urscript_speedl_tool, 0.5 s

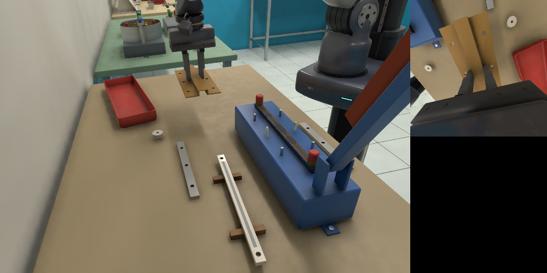R -42 268 732, 1 100 -1, -98 1 -22, 25. Base. Camera 399, -3 54 84, 100 5 0

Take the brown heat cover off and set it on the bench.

speedl(in_tool([-0.045, 0.024, 0.189, 0.00, 0.00, 0.00]), a=5)
rq_move(209)
set_base([0.000, 0.000, 0.000])
